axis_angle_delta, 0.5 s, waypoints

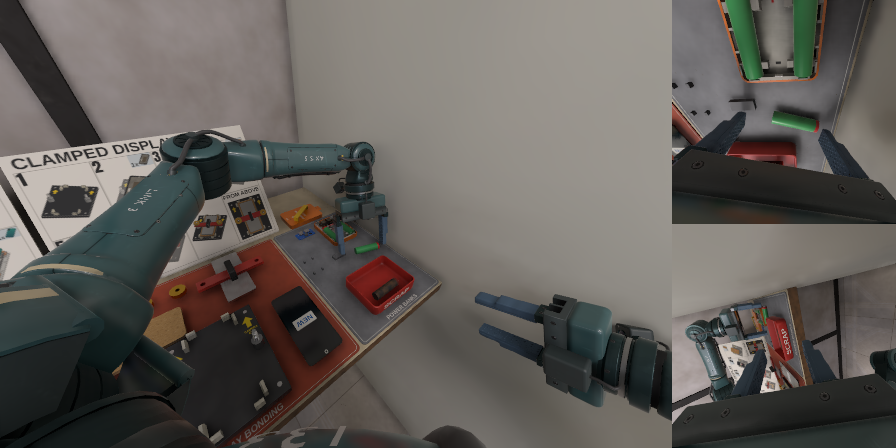R 394 -92 73, 42 80 -43, -20 -39 -90, 50. L 523 160 30, -21 -21 -96, 71 -70 0, 102. Base. Head 25 36. Camera 109 38 396, 74 35 -58, 43 -90 0

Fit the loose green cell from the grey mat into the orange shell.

right position: 0.1 0.0 0.0; rotation: -0.35 0.51 -0.78 0.8
left position: 0.0 0.0 -0.4; gripper: 6.2
base: 0.0 0.0 0.0
head: -0.1 -0.1
